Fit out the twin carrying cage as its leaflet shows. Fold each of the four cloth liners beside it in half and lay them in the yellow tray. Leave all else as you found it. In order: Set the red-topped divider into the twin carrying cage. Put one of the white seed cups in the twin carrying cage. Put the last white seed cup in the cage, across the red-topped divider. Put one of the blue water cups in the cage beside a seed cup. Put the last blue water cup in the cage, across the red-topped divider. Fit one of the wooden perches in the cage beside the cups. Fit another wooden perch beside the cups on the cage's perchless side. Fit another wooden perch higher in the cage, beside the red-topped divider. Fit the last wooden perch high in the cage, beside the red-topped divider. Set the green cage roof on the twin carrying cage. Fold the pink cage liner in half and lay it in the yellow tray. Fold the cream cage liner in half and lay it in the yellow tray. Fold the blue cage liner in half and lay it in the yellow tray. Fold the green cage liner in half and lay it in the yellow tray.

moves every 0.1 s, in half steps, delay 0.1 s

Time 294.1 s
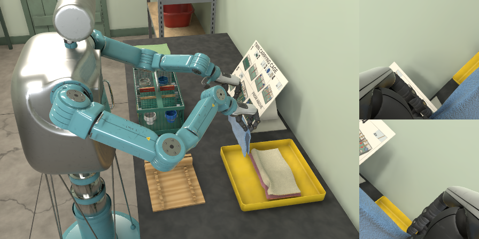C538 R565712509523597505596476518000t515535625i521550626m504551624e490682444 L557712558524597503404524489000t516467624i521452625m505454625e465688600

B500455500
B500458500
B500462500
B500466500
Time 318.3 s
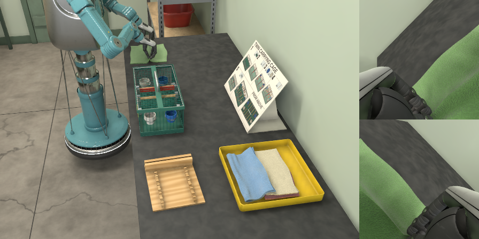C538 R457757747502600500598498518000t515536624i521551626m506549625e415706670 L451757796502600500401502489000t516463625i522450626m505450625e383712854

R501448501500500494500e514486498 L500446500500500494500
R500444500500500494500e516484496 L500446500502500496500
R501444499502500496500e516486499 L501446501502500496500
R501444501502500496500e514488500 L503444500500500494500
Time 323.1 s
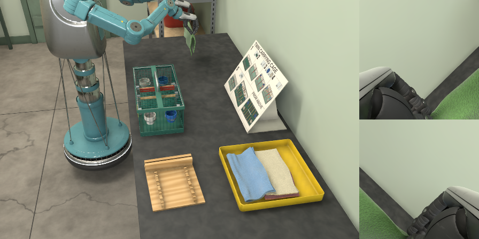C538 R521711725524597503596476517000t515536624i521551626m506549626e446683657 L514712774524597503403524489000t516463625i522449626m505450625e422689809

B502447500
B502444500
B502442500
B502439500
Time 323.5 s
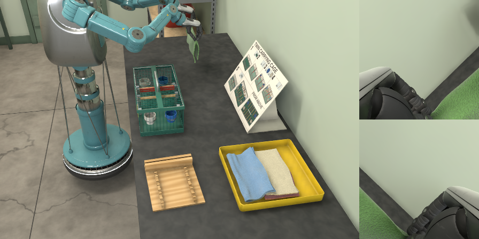C538 R525711706524597503596476517000t515536624i521551626m506549626e449683639 L518712754524597503403524489000t516463625i522449626m505450625e426689792

B502437500
B502434500
B502432500
B503430500
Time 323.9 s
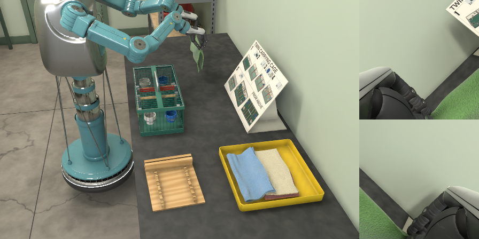C538 R530711675524597503596476517000t515536624i521551626m506549626e455683605 L523712723524597503403524489000t516463625i522449626m505450625e432689757

B503429499
B502428499
B502427500
B503426500
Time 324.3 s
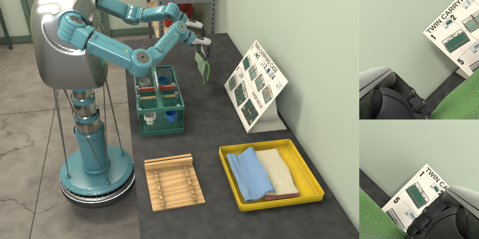C538 R536712644524597503596476517000t515536624i521551626m506549626e461683574 L529712692524597503403524490000t516463625i522449626m505450625e437689726

B503425500
B503424500
B502424500
B502425500
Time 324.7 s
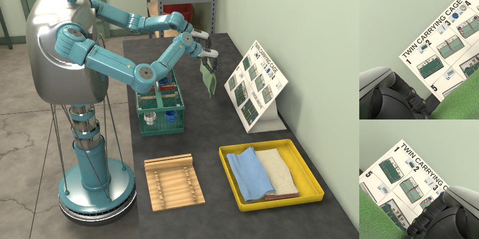C538 R542712611524597503596476517000t515536624i521551626m506549626e466683541 L535712660524597503403524490000t516463625i522449626m505450625e443689694

B503425500
B503425500
B503426500
B502428500
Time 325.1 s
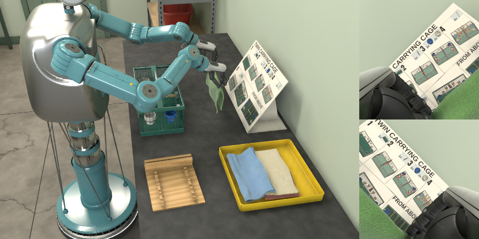C538 R546712583524597503596476517000t515536624i521551626m506549626e471683517 L540712631524597503403524490000t516463625i522449626m505450625e447689669

B502429500
B502430500
B503432500
B503434500
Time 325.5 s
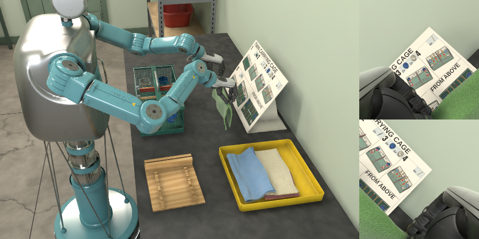C538 R552711548524597504596476517000t515536624i521551626m506549626e477683479 L546712597524597503403524490000t516463625i522449626m505450625e454689631

B502436500
B502439500
B502441500
B502444500
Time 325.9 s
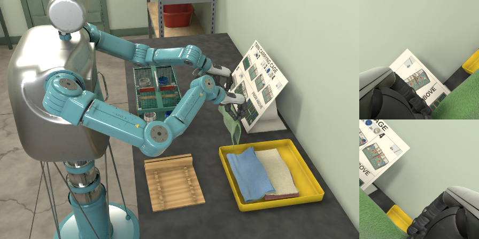C538 R557711524524597504596476517000t515536624i521551626m506549626e481683458 L550712573524597503403524490000t516463625i522449626m505450625e457689611

B502447500
B502450500
B501453500
B501457500
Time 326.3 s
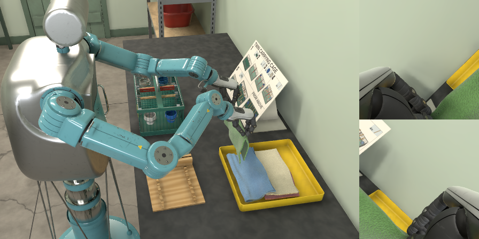C538 R561711498524597504596476517000t515536624i521551626m506549626e486683430 L554712547524597503403524490000t516463625i522449626m505450625e462689583

B501461500
B502464500
B501468500
B501472500
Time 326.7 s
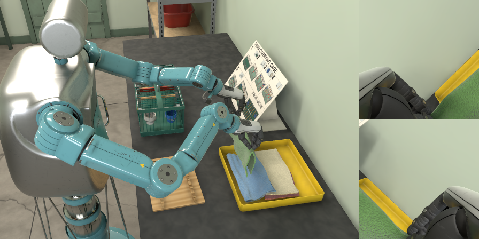C538 R564711482524597504596476517000t515536624i521551626m506549626e489683414 L557712530524597503403524490000t516463625i522449626m505450625e465689567

B501476500
B501480500
B500484500
B500488500
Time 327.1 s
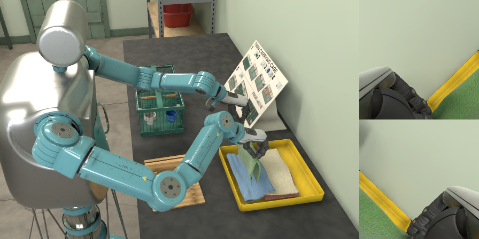C538 R566711473524597504596476517000t515536624i521551626m506549626e490683407 L559712521524597503403524490000t516463625i522449626m505450625e466689560

B500493500
hold
hold
hold
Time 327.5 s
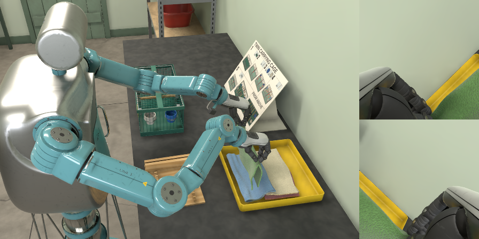C538 R566712470524597504596476517000t515536624i521551626m506549626e490683404 L559712518524597503403524490000t516463625i522449626m505450625e467689556

hold
hold
hold
hold
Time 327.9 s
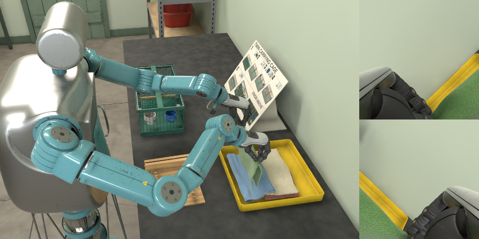C538 R566712470524597503596476517000t515536624i521551626m506549626e490683404 L559712518524597503403524490000t516463625i522449626m505450625e467689556

hold
hold
hold
hold
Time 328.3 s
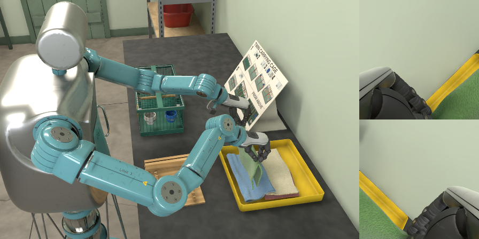C538 R566711470524597503596476517000t515536624i521551626m506549626e490683404 L559712518524597503403524490000t516463625i522449626m505450625e467689556

R508502503500500497500 L508502503500500497500
R520506506502500493500 L520506506502500493500
R538510511503500489500 L538510511502500487500
R552514514502500484500 L551514515502500484500
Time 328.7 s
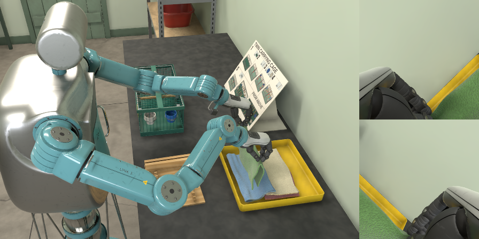C538 R570713471528596505594472517000t515536624i521551626m506549626e490684406 L563713520528596504405528490000t516462625i522449626m505450625e467689555

R559516519502498482500 L559516519502500482500
R562516519503498480500 L562518519502500479500
R563516517505500479500 L562518519502500479500
R563516517505500479500i497474487 L562516519502500479500
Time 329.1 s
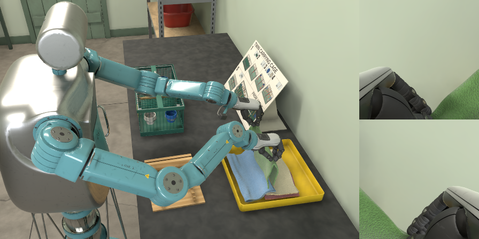C538 R583716475540591507590459516000t515537624i521551626m506549626e491684415 L577716524541591505409541490000t516462625i522449626m505450626e469689551

R560518517505500479500 L559518519501498480500
R553520516505500482500t505535483 L551524515502500482500
R535528511502498487500 L532530508502500487500
R518530505500498492500 L515530505502500490500
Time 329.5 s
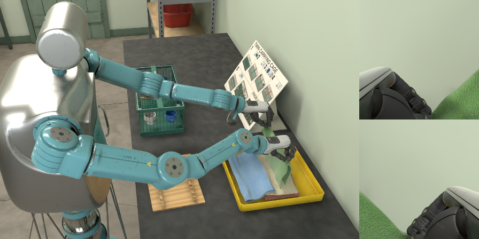C538 R594721478550586509584449516000t515536624i521551626m506549626e491681428 L587721527551586506415551490000t517462624i522449626m505450626e472686543

R506532500502500493500 L504530502
R499530501 L497530500500500497500
R490522498e499508493 L489522497
R482512498500500503500e501514466 L480514497499500501500
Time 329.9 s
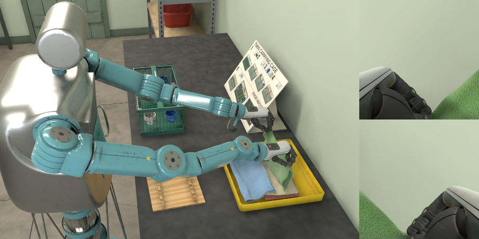C538 R594726479553584510583446516000t515537624i521551626m506549626e489682431 L587727527553584506416554490000t517462624i522449626m505450626e471688541

R475512494498500504500e500520456 L475510497500500503500
R473512495500500506500 L475510497500500506500
R475514497500500506500 L475514497500500506500
R475516497498500507500 L475518497500500506500
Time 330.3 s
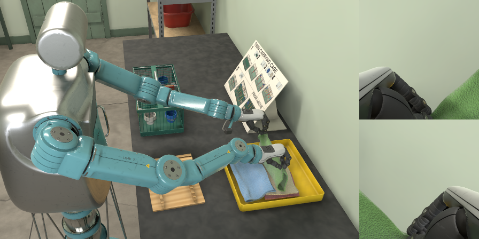C538 R590728478551586510584449516000t515536624i521551626m506549626e489685425 L582728526551586506415551490000t517462624i522449626m505450626e469692544

R475520497498500507500 L476520498500500506500
R476520498498500507500 L477520497498500507500
R477522497498500507500 L477520497498500507500e490508515
R477520497498500507500 L476520498500500508500
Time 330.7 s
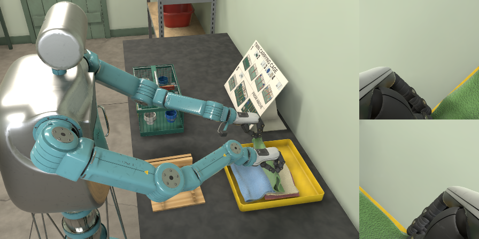C538 R584733477546589508587453516000t515536624i521551626m506549626e488689420 L577733525547588505412547490000t516462625i522449626m505450626e465696548

R477520497498500507500 L477522497500500508500
R476522495498500507500 L476522495500500508500
R477522497498500507500 L477520497498500507500
R477522497500500508500 L477520497498500507500
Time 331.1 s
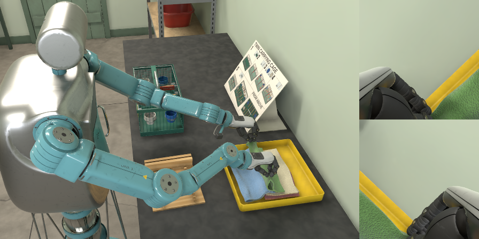C538 R579738476541591507589458517000t515536624i521551626m506549626e486691417 L571738524541591505410542489000t516462625i522449626m505450625e463698550

R477522497500500508500 L477522497500500508500
R477522497498500507500 L477522497500500508500
R477520497497500508500 L477522497500500508500
R479520498498500510500 L479522498500500508500
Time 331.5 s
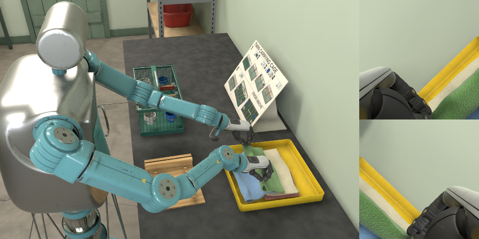C538 R574742475536593506591463517000t515536624i521551626m506549626e485694415 L566742524536593504407536489000t516462625i522449626m505450625e461700551

R479522498500500508500 L479520498498500507500
R477522497498500507500 L477520497498500507500
R477520497498500507500m499488493 L477522497500500508500
R480522497498500507500e499502490 L480520497500500508500
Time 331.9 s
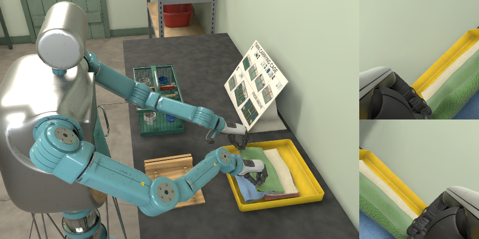C538 R569747475531595505593469517000t515536624i521551626m505549626e484695413 L562747523531595504406531489000t516462625i522449626m505450625e458702552

R483522497498500507500 L482520498498500507500
R486518497498500507500t506536482m502488493 L484520498498500507500
R484518498498500507500 L486520500500500506500
R486518497500500506500 L487518498500500506500
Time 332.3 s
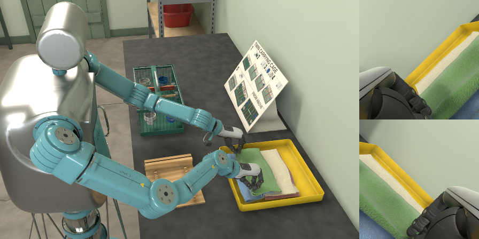C538 R566750474527596505595473518000t514536624i521549625m504548625e484696412 L558751522527596503404527489000t516462625i522449626m505450625e457703552

R487518498 L487516498
R490514498500500503500 L490512498500500503500
L494508500500500503500
R497502500499500501500
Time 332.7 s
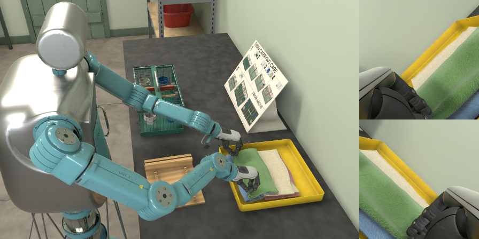C538 R563754474524597505595475518000t514537624i521549625m505548625e483697412 L556754522524597503404525489000t516462625i522449626m505450625e456704552

hold
R500500500
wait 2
R506494500 L504494502
R510486502500500497500 L510486502500500497500
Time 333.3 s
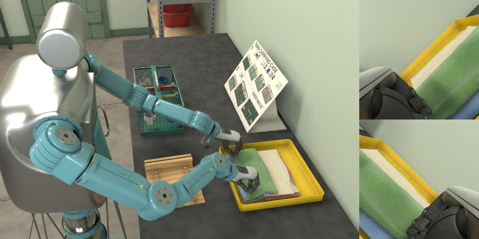C538 R563754474524597504595476518000t514537624i521549625m505548625e483697412 L556754522524597503404524489000t516462625i522449626m505450625e456704552

R514480503502500496500 L514480503500500494500
R516476502502500496500 L517478503
R518474502502500496500 L518474502502500496500
R520474501500500494500 L518474502502500496500e514484503
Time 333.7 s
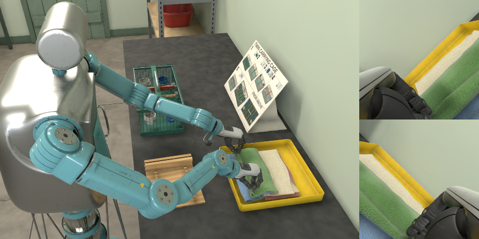C538 R567749474527596505595473518000t514537624i521549625m505548625e484695412 L560749523527596503404527489000t516462625i522449626m505450625e458702552

R521474502500500494500 L520474503500500494500
R523470503500500494500 L524470505500500494500
R525468503502500493500 L525470503502500493500
R527468502502500493500 L525466503500500492500
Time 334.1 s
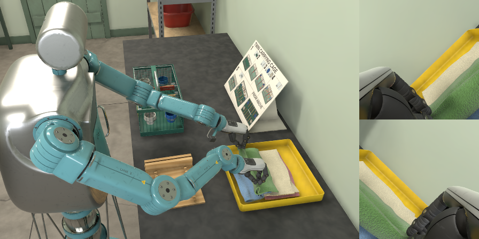C538 R571743475530595505594469518000t514537624i521549625m505548625e485693413 L564744523530595504405530489000t516462625i522449626m505450625e460700552

R528468504502500493500 L525466503500500492500
R527466505502500493500 L527466505502500493500
R527466505500500492500 L530466505502500493500
R528464504500500492500 L528466504502500493500
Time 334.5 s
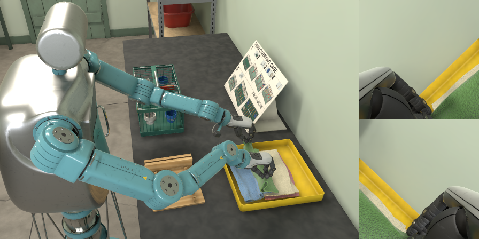C538 R578736476536593507592464517000t514537624i521549625m505548625e488690416 L570736524536593504407536489000t516462625i522449626m505450625e464696551

R528464504502500493500 L527466505500500492500
R525464503502500493500 L527466505500500492500
R525462503502500493500 L528460504
R527458505502500493500 L527456502500500494500
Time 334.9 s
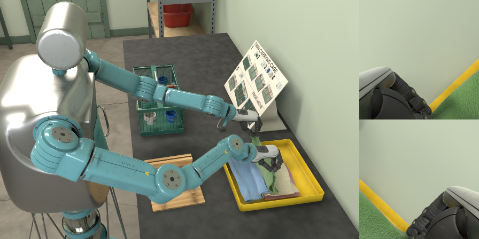C538 R583728477540591507590459517000t514537624i521549625m505548625e489686418 L576728525541591505409541489000t516462625i522449626m505450625e467692549

R528456504500500494500e514470512 L525454503502500493500
R525456503500500494500e514468512 L525456506502500493500
R525454503500500494500e511472512 L527454505500500494500
R525456503500500494500 L525458503500500494500
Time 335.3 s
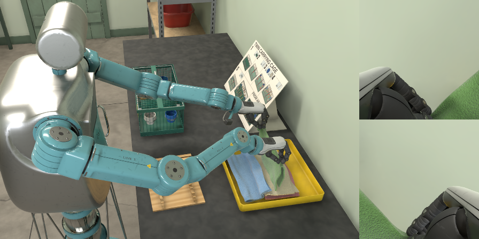C538 R589718478544589508588455517000t514537624i521549625m505548625e492680421 L582718526545589505411545490000t516462625i522449626m505450625e471687548

R521466502502500496500 L518466502
R514476500 L513476502
R506488500 L507488502501500499500
hold
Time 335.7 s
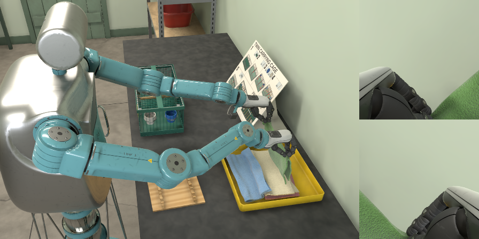C538 R592713478546588509587453516000t514537624i521549625m505548625e493677423 L585713527546588505412547490000t517462625i522449626m505450625e473684547

hold
hold
R500500500
hold
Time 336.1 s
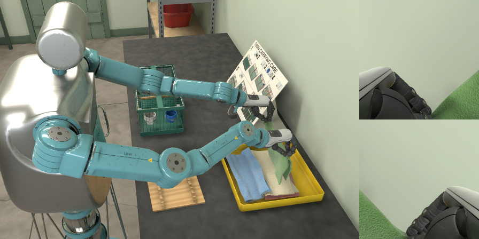C538 R592713478546588509587453516000t514537624i521549625m505548625e493677423 L585713527547588506412547490000t517462625i522449626m505450625e473684547

hold
hold
hold
hold
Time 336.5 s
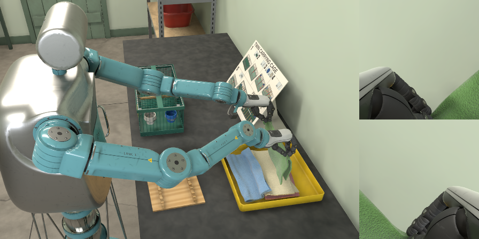C538 R592713478546588509587453516000t514537624i521549625m505548625e493677423 L585713527547588506412547490000t517462625i522449626m505450625e473684547

hold
hold
hold
hold
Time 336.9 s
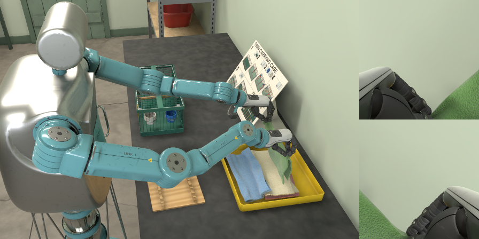C538 R592713478546588509587453516000t514537624i521549625m505548625e493677423 L585713527547588506412547490000t517462625i522449626m505450625e473684547

hold
hold
hold
hold
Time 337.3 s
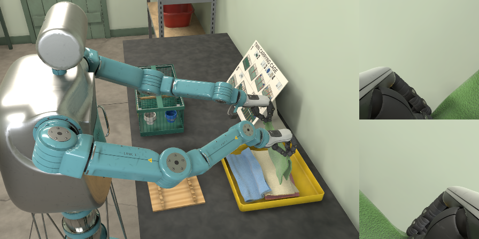C538 R592713478546588509587453516000t514537624i521549625m505548625e493677423 L585713527547588506412547490000t517462625i522449626m505450625e473684547

hold
hold
hold
hold
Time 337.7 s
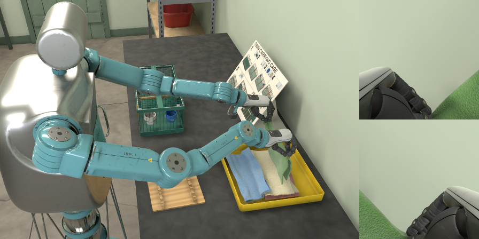C538 R592713478546588509587453516000t514537624i521549625m505548625e493677423 L585713527547588506412547490000t517462625i522449626m505450625e473684547

hold
hold
hold
hold
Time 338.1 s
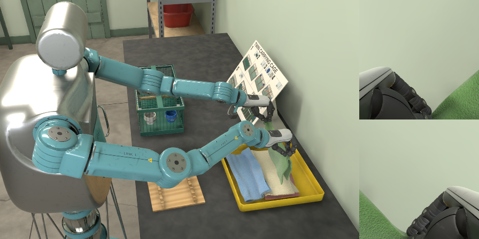C538 R592713478546588509587453516000t514537624i521549625m505548625e493677423 L585713527547588506412547490000t517462625i522449626m505450625e473684547

hold
hold
hold
hold
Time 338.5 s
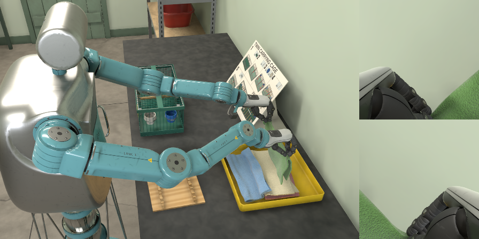C538 R592713478546588509587453516000t514537624i521549625m505548625e493677423 L585713527547588506412547490000t517462625i522449626m505450625e473684547

hold
Le504486513
Le508476520
L500500500e508470523
Le509470519
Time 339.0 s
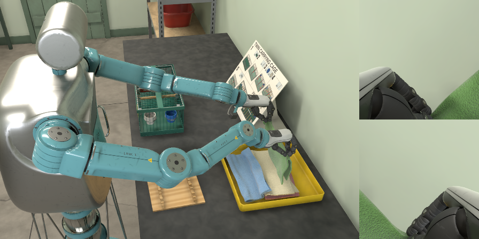C538 R592713478546588509587453516000t514537624i521549625m505548625e493677423 L585713526547588506412547490000t516462625i522449626m505450625e474680550

Le508468517
L500498500e508468514
Le508466512
Le508466509
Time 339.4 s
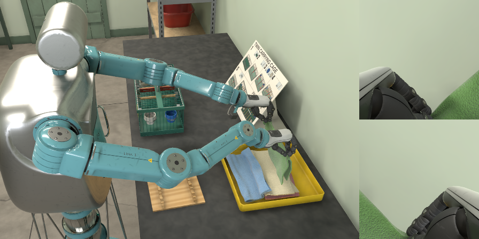C538 R592713478546588509587453516000t514537624i521549625m505548625e493677423 L585713526547588506412547490000t516462625i522449626m505450625e475675552

Le508468506
hold
hold
hold
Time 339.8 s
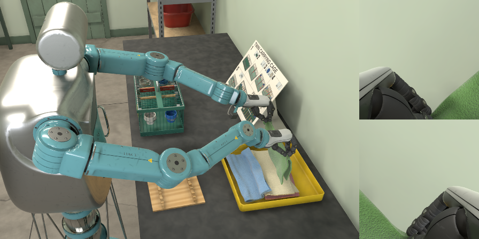C538 R592713478546588509587453516000t514537624i521549625m505548625e493677423 L585713526547588506412547490000t516462625i522449626m505450625e477670553

hold
R500498500
hold
Re506510492 L500498500e504502510
Re509518486 Le504508516
Re510522485 Le504512518
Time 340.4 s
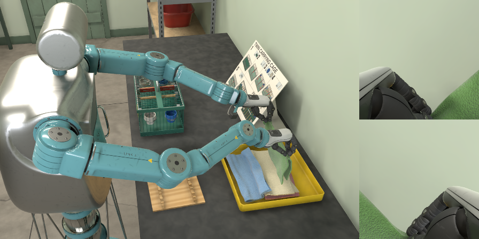C538 R592713478546588509587453516000t514537624i521549625m505548625e494679422 L585713527547588506412547490000t516462625i522449626m505450625e477670555

R501496499e510520485 L500496500e505514517
R500496500e512524486 Le507516519
Re513528485 Le508520520
R500498500e515532483 Le508522520
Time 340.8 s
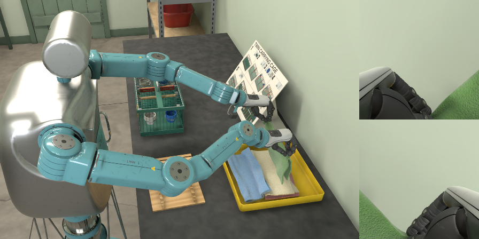C538 R592713478546588509587453516000t514537624i521549625m505548625e497684419 L585713526546588506412547490000t516462625i522449626m505450625e478674559

Re516532485 Le508522520
Re517532486 L500496500e509522519
Re517532486 Le509524519
Re517532489 Le509524519
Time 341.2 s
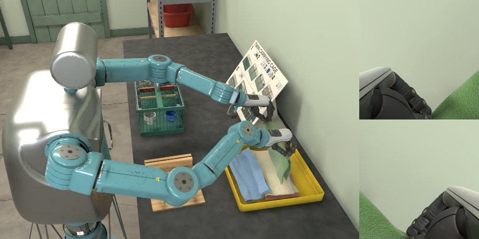C538 R592713478546588509587453516000t514537624i521549625m505548625e500691416 L585713527547588506412547490000t516462625i522449626m505450625e480679563

Re517530489 Le509524516
R500500500e516528491 Le510522513
R500500500e516526493 L500500500e510522513
Re514524495 Le508520512
